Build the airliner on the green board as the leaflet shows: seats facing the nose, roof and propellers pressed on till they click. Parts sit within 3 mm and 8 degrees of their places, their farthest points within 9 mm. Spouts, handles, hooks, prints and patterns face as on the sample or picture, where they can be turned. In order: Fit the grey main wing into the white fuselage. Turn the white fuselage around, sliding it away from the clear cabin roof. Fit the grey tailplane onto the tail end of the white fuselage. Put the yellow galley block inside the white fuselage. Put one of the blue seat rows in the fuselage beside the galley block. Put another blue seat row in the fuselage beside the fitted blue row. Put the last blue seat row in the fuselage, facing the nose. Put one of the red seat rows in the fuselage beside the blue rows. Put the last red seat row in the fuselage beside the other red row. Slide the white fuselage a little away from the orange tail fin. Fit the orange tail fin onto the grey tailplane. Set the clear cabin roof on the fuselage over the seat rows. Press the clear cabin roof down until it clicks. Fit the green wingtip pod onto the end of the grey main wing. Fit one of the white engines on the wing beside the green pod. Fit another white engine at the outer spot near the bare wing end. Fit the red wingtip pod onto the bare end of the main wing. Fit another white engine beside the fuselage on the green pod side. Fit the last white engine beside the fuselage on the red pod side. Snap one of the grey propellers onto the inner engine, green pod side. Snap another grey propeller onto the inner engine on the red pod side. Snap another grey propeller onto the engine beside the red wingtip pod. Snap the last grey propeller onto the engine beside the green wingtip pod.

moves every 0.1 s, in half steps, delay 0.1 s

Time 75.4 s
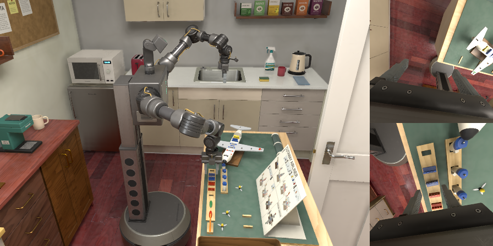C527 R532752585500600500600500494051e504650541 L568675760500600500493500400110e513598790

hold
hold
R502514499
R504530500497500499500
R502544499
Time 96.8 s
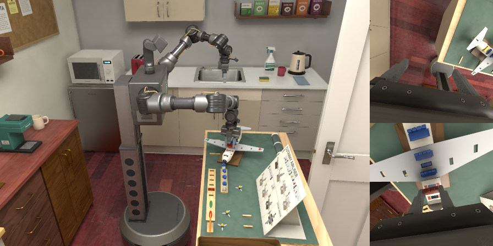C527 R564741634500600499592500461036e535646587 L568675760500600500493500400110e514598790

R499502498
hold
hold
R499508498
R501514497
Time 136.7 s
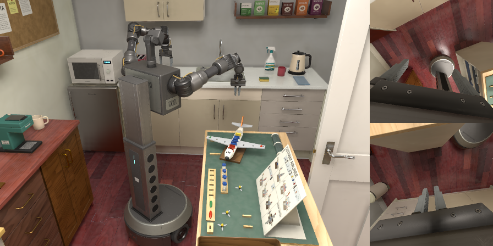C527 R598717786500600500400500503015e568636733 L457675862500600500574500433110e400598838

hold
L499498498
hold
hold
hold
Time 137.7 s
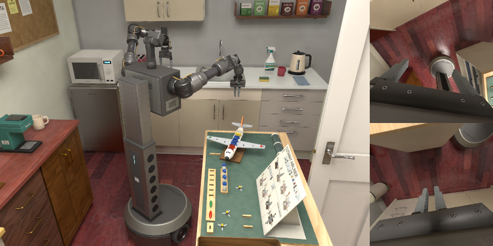C527 R598722786500600500400500503015e568640733 L457680862500600500574500433110e399603838

R501554502e500552500 L501556502e500552504
R500548500e500548500 L500550500e501548502
R500534500e499538498 L499534498e501540495
R499516498e499520498
Re500508500
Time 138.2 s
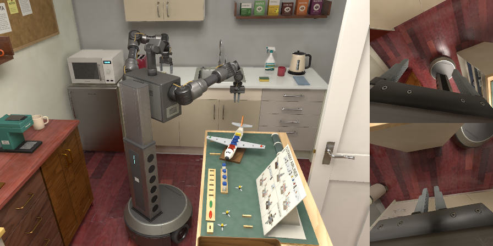C527 R598732786500600500400500503015e568651733 L457691862500600500574500433110e400613838

hold
hold
hold
hold
R510498481500486500500
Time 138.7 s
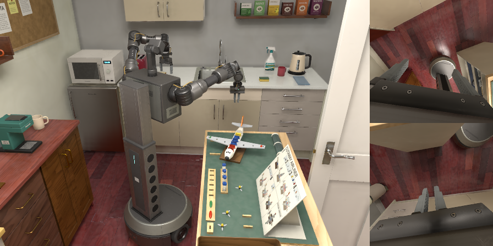C527 R598732786500600500400500503015e568651733 L457690862500600500574500433110e399613838

R520498458500468500540
R534496427500446500540
R546496404500426500540
R557494386500412500540
R559496378500406500533
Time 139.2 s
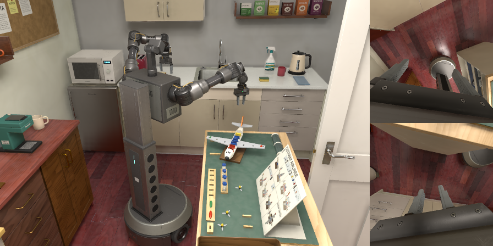C527 R609731765500600500415500448056e578645715 L457690862500600500574500433110e399613838

R557496375500404500500e538484390 L500500500
R559496374500402500500e533494393
R561498374500400500500e527502399
R560500375500402500500e520502407
R560502375500402500500e514506413
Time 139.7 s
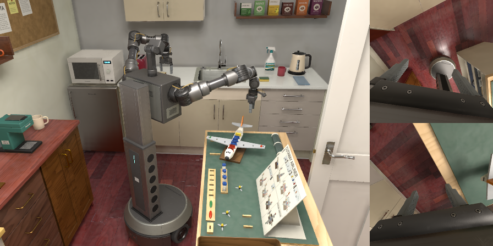C527 R622730737500600500474500403068e585643689 L457690862500600500574500433110e400613838

R560502375500400500500e510510418
R560504375500402500500e507514424
R560504375499402498500e506516434
R560508375499402498500e506520446
R560512375499400498500e506528455
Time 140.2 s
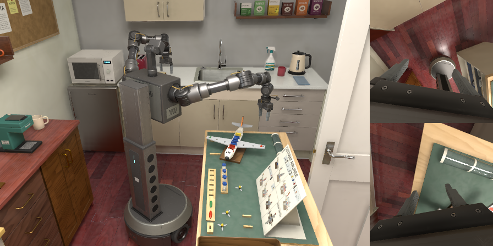C527 R637731705500600500555500416068e587647671 L457690862500600500574500433110e400613838

R560518375500402500500e505530469
R559524378500402500500e507540484
R554534393499412498500e509548499
R545544409499426498500e510556513
R528548445499454498500e509552511
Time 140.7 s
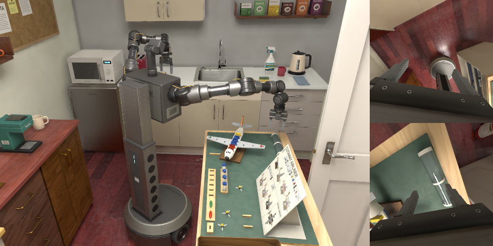C527 R650739677500600500597500478068e589657668 L457690862500600500574500433110e400613838

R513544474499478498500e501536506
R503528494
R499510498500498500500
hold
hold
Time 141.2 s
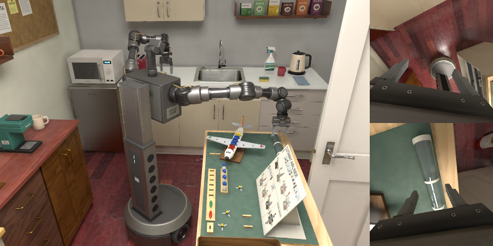C527 R652745674500600500599500488068e590662669 L457690862500600500574500433110e400613838

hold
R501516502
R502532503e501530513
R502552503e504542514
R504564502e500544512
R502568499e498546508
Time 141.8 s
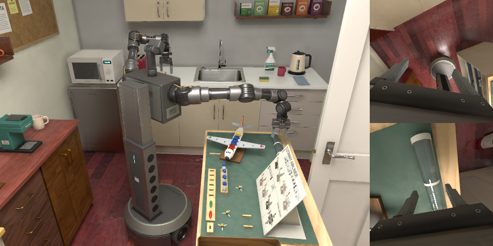C527 R652754674500600500599500488068e590669671 L457690862500600500574500433110e400613838

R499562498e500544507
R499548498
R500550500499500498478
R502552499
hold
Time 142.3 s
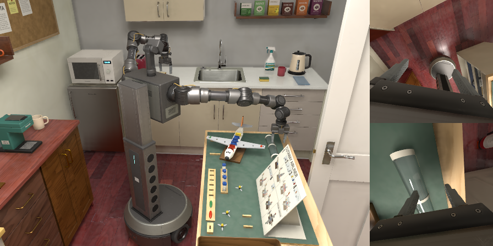C527 R651758674499600500599501487062e590675675 L455691862501600500574499433110e400613838

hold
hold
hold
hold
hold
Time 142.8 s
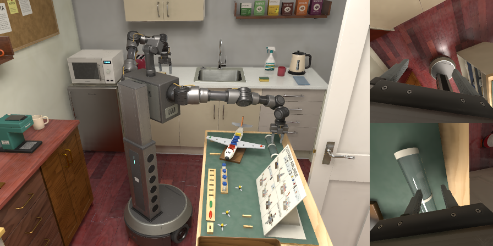C527 R649758675497600500599503487046e590675675 L455691862501600500574499433110e400613838

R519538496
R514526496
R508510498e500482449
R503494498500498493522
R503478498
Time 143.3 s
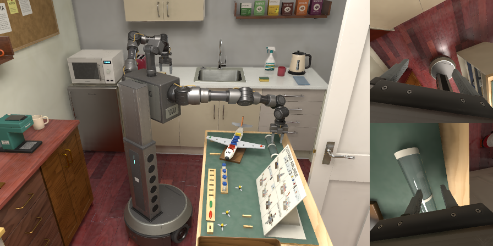C527 R649758675498600500599502488045e590672669 L456691862500600500574500433110e400613838

R502464499500500496500
R501458502
R498464501
R501480502
hold
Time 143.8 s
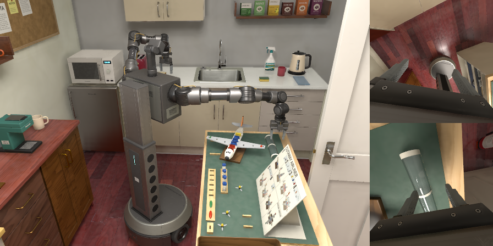C527 R649750675500600500599500488068e590666666 L457690862500600500574500433110e400613838

hold
hold
hold
hold
R488486491500498500500
